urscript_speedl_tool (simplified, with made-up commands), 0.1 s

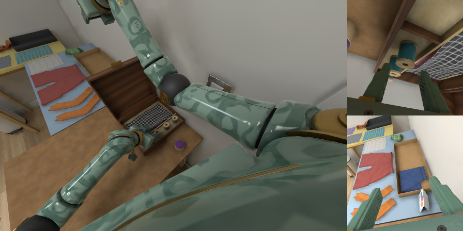R -275 142 537, -60 47 64, 73 0 68, 73. L -98 528 264, 38 74 56, -83 0 56, 44. Base. Camera 620, 0 82 57, 100 0 0

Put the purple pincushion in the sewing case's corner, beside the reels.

right: speedl(in_tool([0.000, 0.000, 0.000, 0.00, 0.00, 0.00]), a=5)
right: rq_move(86)
left: speedl(in_tool([-0.018, -0.023, -0.028, -0.06, 0.05, 0.05]), a=5)
left: rq_move(139)
set_base([0.000, 0.000, 0.00])
